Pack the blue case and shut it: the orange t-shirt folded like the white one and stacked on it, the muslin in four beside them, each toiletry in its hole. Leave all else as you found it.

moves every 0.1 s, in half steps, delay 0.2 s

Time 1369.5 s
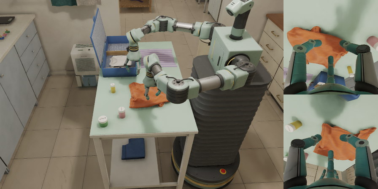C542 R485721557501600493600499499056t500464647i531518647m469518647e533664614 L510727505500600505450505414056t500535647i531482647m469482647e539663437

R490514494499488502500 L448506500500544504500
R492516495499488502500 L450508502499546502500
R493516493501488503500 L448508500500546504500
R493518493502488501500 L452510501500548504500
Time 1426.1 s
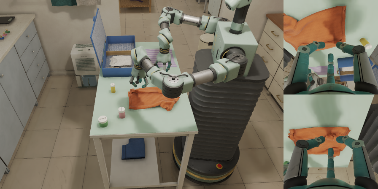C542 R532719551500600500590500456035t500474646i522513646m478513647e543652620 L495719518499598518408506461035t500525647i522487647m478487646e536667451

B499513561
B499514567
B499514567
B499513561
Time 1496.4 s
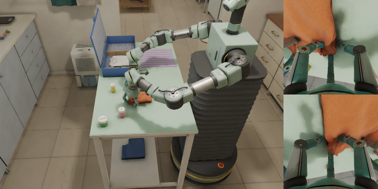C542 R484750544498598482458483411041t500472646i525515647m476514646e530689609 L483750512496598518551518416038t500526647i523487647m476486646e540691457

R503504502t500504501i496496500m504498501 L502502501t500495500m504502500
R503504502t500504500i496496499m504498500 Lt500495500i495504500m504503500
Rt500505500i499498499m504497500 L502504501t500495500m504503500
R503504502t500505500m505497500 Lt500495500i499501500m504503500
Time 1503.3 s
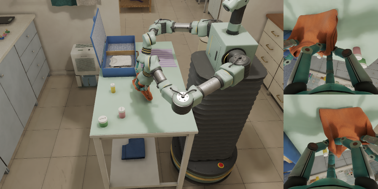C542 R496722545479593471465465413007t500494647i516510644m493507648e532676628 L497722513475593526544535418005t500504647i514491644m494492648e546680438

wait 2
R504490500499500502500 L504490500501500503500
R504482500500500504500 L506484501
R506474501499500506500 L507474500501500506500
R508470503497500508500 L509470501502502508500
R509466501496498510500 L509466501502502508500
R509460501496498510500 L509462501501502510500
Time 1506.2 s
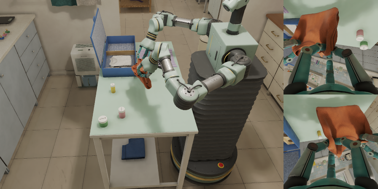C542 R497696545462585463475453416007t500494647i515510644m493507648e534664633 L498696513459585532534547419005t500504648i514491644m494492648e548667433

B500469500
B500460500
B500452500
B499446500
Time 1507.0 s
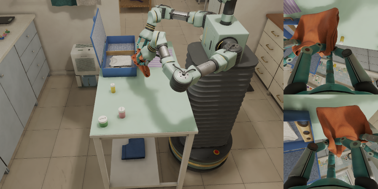C542 R495696579462585463475453415007t500494647i515510644m493507648e532664664 L497696547459585532534547419005t500504648i514491644m494492648e547667463

B499431500
B500432500
B500434500
B500437500
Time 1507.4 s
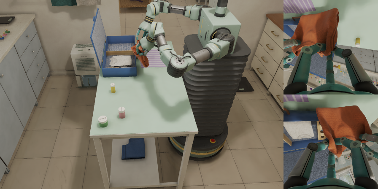C542 R494696608462585463475453416007t500494647i515510644m493507648e531664692 L495697576459585532535547419005t500504648i514491644m494492648e546667492

B500442500
B500448500
B499455500
B499463500
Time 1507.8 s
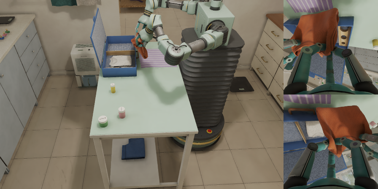C542 R492696634462585463475452416007t500494647i515510644m493507648e529664718 L493696602459585532535547419005t500504648i514491644m494492648e544667518

B500471500
B500480500
L501498494 B500490500
hold
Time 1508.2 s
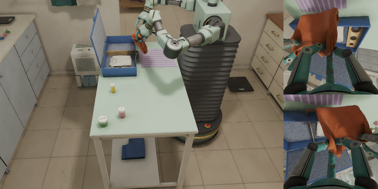C542 R492696649462585463475452416007t500494647i515510644m493507648e528664735 L493696617458585532534547419005t500504648i514491644m494492648e543667534

hold
hold
hold
hold
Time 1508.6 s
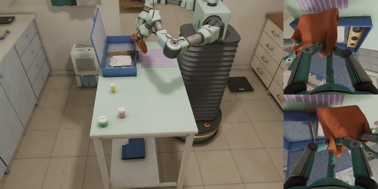C542 R491696649462585463475453415007t500494647i515510644m493507648e528664737 L493697617459585532535547419005t500504648i514491644m494492648e543667537

hold
hold
hold
hold
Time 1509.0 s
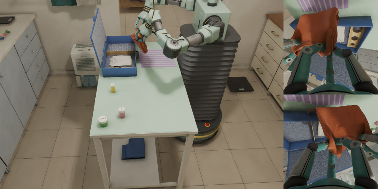C542 R491696650462585463475453416007t500494647i515510644m493507648e528664737 L493696618459585532535547419005t500504648i514491644m494492648e543667537

R498496499 L498496499
R491496499 L491496499
R487496499502500501500 L486494500
R482496498 L482494498
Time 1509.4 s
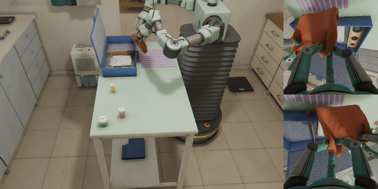C542 R491696649462585463475453415007t500494647i515510644m493507648e528664737 L492696617458585532535547419005t500504648i514491644m494492648e543667537

R480496497502502501500 L480494497497500501500
R479494496502502501500 L479494496
R478494498 L478496498
R478494498503502499500 L476496497
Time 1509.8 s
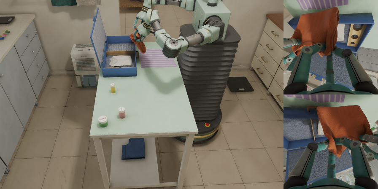C542 R488696649462585464475453415007t500494647i515510644m493507648e528664736 L489696617459585532535547419005t500504648i514491644m494492648e543667538

R475496499 L474496496
R474496496504502500500 L472496496497498501500
R472496496 L472496496
R472496496503502502500 L472496496
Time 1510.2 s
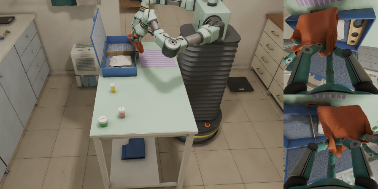C542 R484696649462586466474455415007t500494647i515510644m493507648e527663734 L485696616459586531534546418005t500504648i514491644m494492648e541667539

R471496498 L470496495
R470496495503502502500 L469496497497498501500
R470498495 L469498497
R468500494504502500500 L467498496
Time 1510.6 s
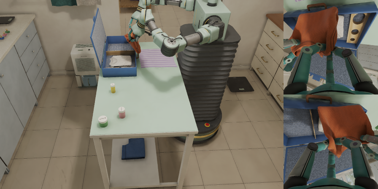C542 R478695648461586468473456414007t500494647i515510644m493507648e526663731 L479696616458586530535545418005t500504648i514491644m494492648e540667542

R467502496504502500500 L465502495497498501500
R465506495506502501500 L463504496496498500500
R463510496506504501500i498498499 L463510496496498500500
R463514496506504501500 L463512498494498501500
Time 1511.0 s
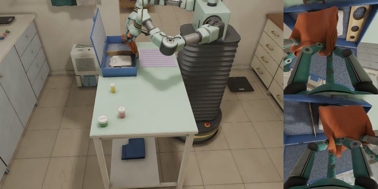C542 R473696647461587470473458414007t500494647i515510644m493507648e524663727 L474696615458586528536544418005t500504648i514491644m494492648e538667544

R465516495 L466516498494498501500
R470518495504502500500 L469518497494498501500
R474520496506502501500 L472520496496498500500
R478520498506504501500 L476520497496498500500
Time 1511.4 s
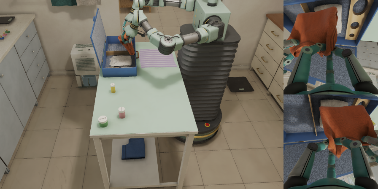C542 R466699646460588473471461413007t500494647i515509644m493507648e523663722 L467699614458587525537542417005t500504648i514491644m494492648e536668548

R485520498506504501500 L482520498496498500500
R489520498 L487520499
R491522499504502500500 L489522498497498501500
R493524500504502500500 L491522499497498501500
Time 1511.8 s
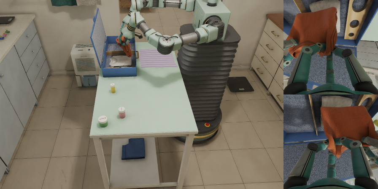C542 R462702646460589477470464412007t500494647i515509644m493507648e522665719 L463702614458588522538539416005t500504648i514491644m494492648e535669551

R496524500 L493524500496498502500
R496524500503502502500 L494526501496498500500
R496526500503502502500 L494526501
R497526501504502500500 L496526500497498501500
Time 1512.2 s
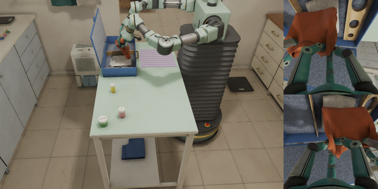C542 R461707646460589479469465411007t500494647i515509644m493507648e522667717 L461707613458588521539538416005t500504648i514491644m494492648e534672553

R499526502 L498526499497498501500
R500524500 L498526499
R500522500502502501500 L500524500497500501500
R500522500503502502500 L500522500
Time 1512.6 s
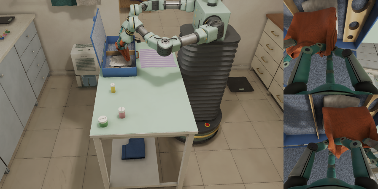C542 R460711646459589482468467411007t500494647i515509644m493507648e522669715 L460711613458589519540537416005t500504648i514491644m494492648e534674554

R502520501 L502520501497500501500
R503518499 L502518501
R504512500503500499500
hold
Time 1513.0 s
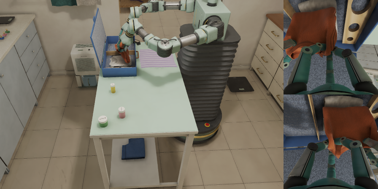C542 R460716646458589483468468411007t500494647i515509644m493507648e522672715 L459716613457589518539536415005t500504648i514491644m494492648e534677555

hold
R502496501500500500500
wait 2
R504500500 L504502500
R506506501 L504506500498498499500
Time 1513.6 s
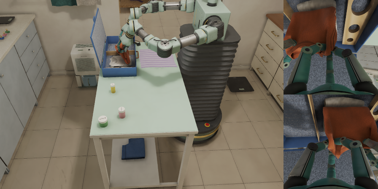C542 R460717645459590484468469411007t500494647i515509644m493507648e522673714 L459717613457589517540535415005t500504648i514491644m494492648e534677555

R506512501 L506512499
R506514501 L504514500
R506516501502502501500 L504516500
R506516501 L504516500
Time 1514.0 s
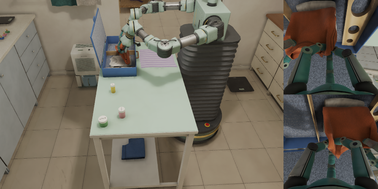C542 R460718645459590484468469411007t500494647i515509644m493507648e522673714 L460719613458589516540535415005t500504648i514491644m494492648e534678555

R504518500 L504516500497500501500
R504518500503500499500 L504516500
R502518501 L502518501
R497516501503500499500 L497518501
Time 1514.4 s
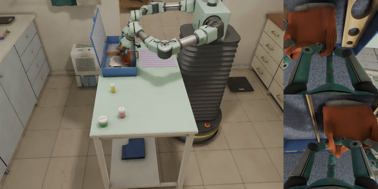C542 R460722646458590485467470411007t500494647i515509644m493507648e522675714 L460722613458589516541534415005t500504648i514491644m494492648e534680555

R493516500504502500500 L493518500
R488516500 L488516500
R483516501 L483516501497498501500
R480516502503502502500 L479516499
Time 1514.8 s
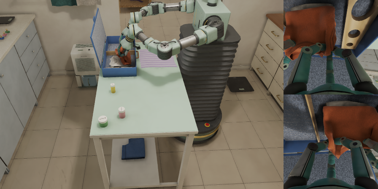C542 R459725645459590487466472410007t500494647i515509644m493507648e522677713 L459725613458589515540534415005t500504648i514491644m494492648e535682556

R478516501 L477516500
R477516500504502500500 L477516500
R477518500 L478516501
R479516499504502500500 L479516499
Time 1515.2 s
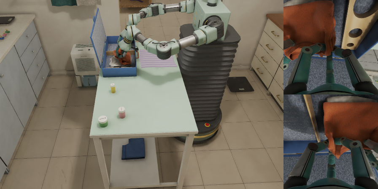C542 R456728645458590489466473410007t500494647i515509644m493507648e522678710 L455728613458590514541533415005t500504648i514491644m494492648e534683559

R483518501 L482518498i495504498
R485518502 L483518501498500499500
R486518500503502499500 L486518500
R486518500 L486516500m511511492
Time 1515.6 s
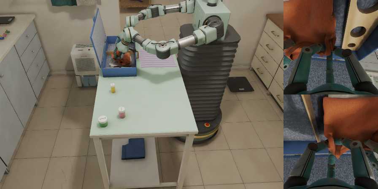C542 R452731645458591491465475410007t500494647i515509644m493507648e521679706 L451732613458590514541533415005t500504648i514491645m494492648e533684562

R487516501 L488516500498498499500
R490516501503500499500 L488514500
R490514501 L490514501
R490514501 L492514502
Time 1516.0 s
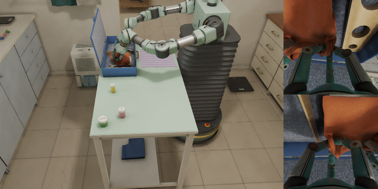C542 R449735645459591492464476410007t500494647i515509644m493507648e521681702 L448735613459590513542531415005t500504648i514491645m494492648e532685566

R492512502 L493514500
R493512500502502501500 L493512500
R494510501 L494510499498500499500
R496510500 L496508500
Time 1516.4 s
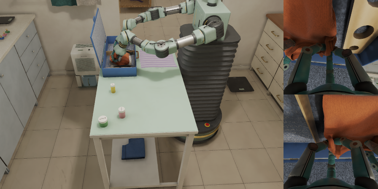C542 R447737645459591493464477410007t500494647i515509644m493507648e522682699 L446738613459590512542531415005t500504648i513491645m494492648e531686568

hold
R502502501501500498500
hold
hold
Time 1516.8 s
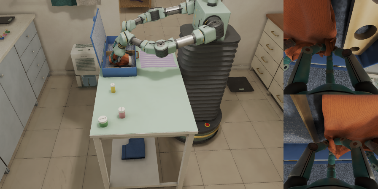C542 R446739645459591494463478410007t500494647i515509644m493507648e522683697 L445739613459591512542530415005t500504648i514491645m494492648e531687571

R503496502
hold
R501496503t500507496m510491493 L502498501t500493495i496503498m509510493
R499498502t500496499i502501501m500497497 L498498499t500504498i501501500m499504497
R496498502t500485499i506503502m488503498 L497500498t500517499i507497501m488498498
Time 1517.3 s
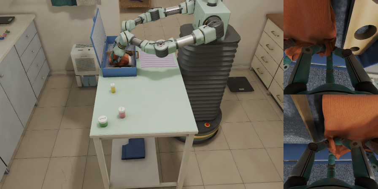C542 R446739645460591494463478410007t500494647i515509644m493507648e522683697 L445740613459591512542530415005t500504648i514491645m494492648e531687571

R496498502t500482500i507503503m485506499 L497498498t500521500i509496502m484494500
R496498502t500485500i506503502m485507500 L498498499i508496502m486493501
R497496501i503502501m492504500 L498498499i504498501
Rt500498500i501501500m497502500
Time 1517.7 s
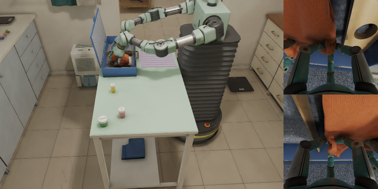C542 R445740646460591495463478410028t500478646i521512646m482510646e522682696 L444740613459591512543530415028t500522647i520488646m482490646e531687572

hold
L503496499
R502496501
hold
L503496499
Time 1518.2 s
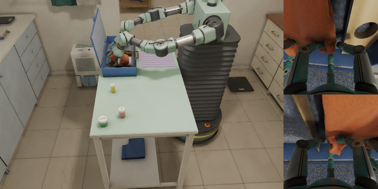C542 R444740646460591494463478410036t500474646i522513646m478513646e522682695 L444740612459591512542530415036t500526647i522487647m477487647e531687572

hold
R503496502
R503494502 L504496500
L504496498
R503494502
R503494502 L504496498
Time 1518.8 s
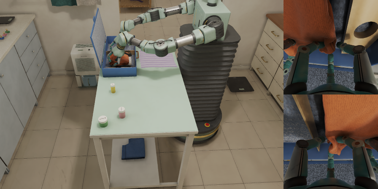C542 R443739646460591494463478410036t500474646i522513646m478513646e522682695 L443740612459591512542530415036t500526647i523487647m477487647e531686572

hold
hold
hold
hold
L504496500
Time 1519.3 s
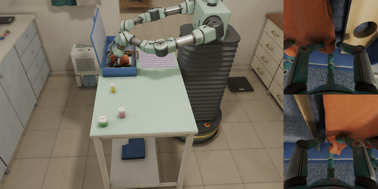C542 R443739646460591494463478410036t500474646i522513646m478513646e522682695 L443740612459591512542530415036t500526647i523487647m477487647e531686572

hold
R505496503
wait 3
R501496503499500502500 L503494499
R498494503 L501494498
R494492506 L499490497
R493488507499500502500 L499488497
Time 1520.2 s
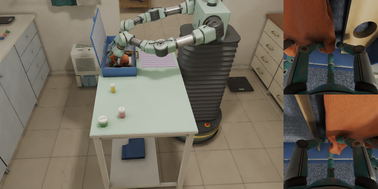C542 R443739646460591494463478410036t500474646i522513646m478513646e522682695 L443740612459591512542530415036t500526647i523487647m477487647e531686572

R493484507499498502500 L500484496
R493480507498498503500 L502480497
R497476508496498502500 L503474495
R501472510 L505468496
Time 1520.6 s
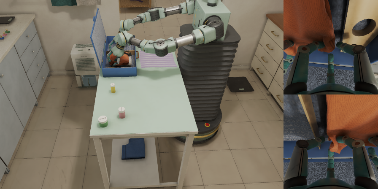C542 R442738647459591494464477410036t500474646i522513646m478513646e522681695 L443739611459591512543530415036t500526647i523487647m477487647e530686572

R507464511494498501500 L508460495
R509456512493498500500 L509452496
R513450513493496500500 L512448496
R513446513492496497500 L514444497
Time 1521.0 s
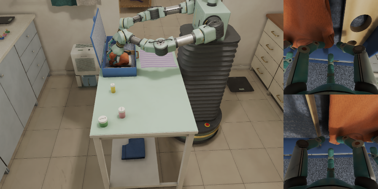C542 R441734648458590492465475410036t500474646i522513646m478513646e521680697 L443735610459591512542530415036t500526647i523487647m477487647e530684571

R518448513491496492500 L518446497505500496500
R519450512489496488500 L520448498508502491500
R521454511488496485500 L523454498510504487500
R524458510489494484500 L524456499511504486500
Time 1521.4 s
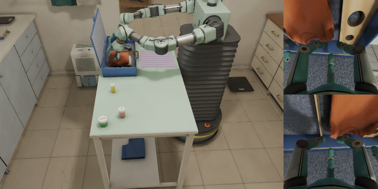C542 R442726650459590487466472410036t500474646i522513646m478513646e521677703 L444726610459591512543531415036t500526647i523487647m477487647e530680568

R524460510489496484500 L524460499510504487500
R524462510490496486500 L526462500509504489500
R524466508491496488500 L526466500506504490500
R522472507492496490500 L523472500506502490500
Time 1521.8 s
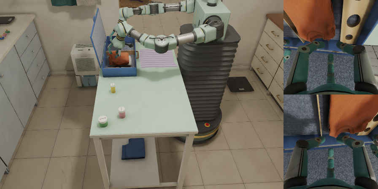C542 R446720651468592480466469411036t500474646i522513646m478513646e521674706 L448720609466592518543533416036t500526647i523487647m477487647e530676566

R517480506 L516480501
hold
hold
hold
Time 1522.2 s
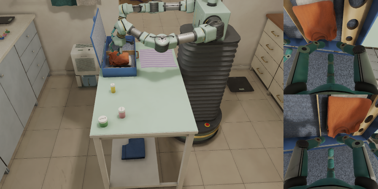C542 R449715652473593475466467412036t500474646i522513646m478513646e521672709 L451715609472593522544533416036t500526647i523487647m477487647e530674565

hold
hold
hold
L506496501
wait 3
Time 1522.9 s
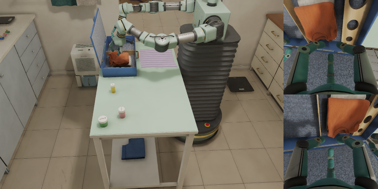C542 R449715652474593475466466412036t500474646i522513646m478513646e521672709 L451715610472593523544533417036t500526647i523487647m477487647e530673565

B499499500
B491495500
B478488500
B467482500
B462480501
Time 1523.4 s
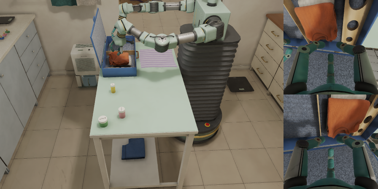C542 R450715652474593475466467412036t500474646i522513646m478513646e522672710 L452716610473593523544533417036t500526647i523487647m477487647e531673565

B466482500
R503498499498500499500 B479489500
hold
hold
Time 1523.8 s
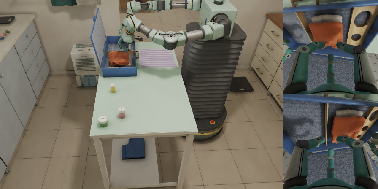C542 R466714662473593474466466412036t500474646i522513646m478513646e536672719 L468713619471593522544533416036t500526647i523487647m477487647e545673573

hold
R503496499
hold
hold
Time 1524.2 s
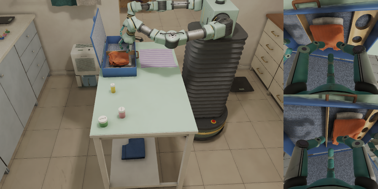C542 R464716661475593474465467412036t500474646i522513646m478513646e537672718 L467716619473594523545533417036t500526647i523487647m477487647e547674576

hold
hold
hold
hold
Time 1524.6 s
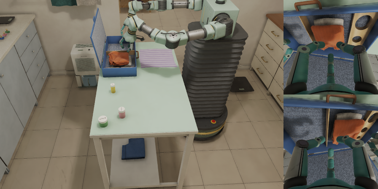C542 R467714663474593474466466412036t500474646i522513646m478513646e537672719 L469714620472593522544533417036t500526647i523487647m477487647e547673574

hold
hold
hold
R517498506500496500500t500495500i504502500m496502500 L518498502500504500500t500504500i504498500m496498500
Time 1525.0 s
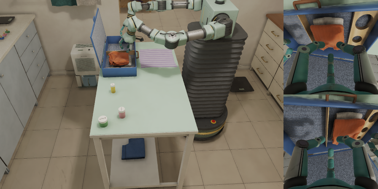C542 R465715662475593474466466412036t500474646i522513646m478513646e537672719 L468715619472593523544533417036t500526647i523487647m477487647e547674575

R530498512501494498500 L532498501498506499500
R544498516503490499500 L547498501498510499500
R553496521503488499500t500499500 L556496502497512498500
R560498521504486498500 L563498501497514498500t500501500
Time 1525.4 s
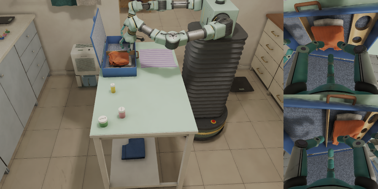C542 R467715663475593474467466412042t500471646i525514646m475514646e538672721 L470715619473593523543533416042t500529647i525486647m475486647e547674573

R565498524504486498500 L567498502497516498500
R570498525504484498500 L573498503497516498500
R573498527504484498500 L577498501497518498500
R578498525505482496500 L582498501496518495500
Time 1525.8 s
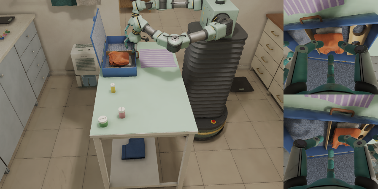C542 R476715666477594474473468409045t500469646i526515646m474515646e539673730 L479715620475594523537531412045t500530647i526485647m474485647e550675566

R583498526505482496500 L586498502496520495500
R587498523505480496500 L589498501496520495500
R589498523505480496500 L592498501496522495500
R592500522508478495500 L594500500494522494500
